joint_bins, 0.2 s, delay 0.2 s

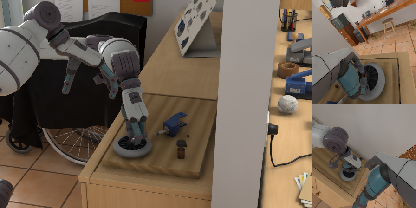R joints 138 62 -66 121 -99 98 -123, 647 -250 260, 0 0 -100, 100 0 0, 119, tips 21 -14 152, 30 130 154, 6 130 155. L joints 120 17 -74 91 76 -65 13, 774 -199 61, 2 -5 -100, -50 87 -5, 5, tips 24 -39 134, 27 -74 135, 9 -55 83. Torso joints 283. Camera 984 -1634 916, -9 89 -45, 100 10 0

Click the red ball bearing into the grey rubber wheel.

128 128 128 128 128 128 128 255 128 128 128 128 128 128 128 128 128 128 128 128 129 127 128 129 0 128 128 128 128 128 128 128 128 128 128
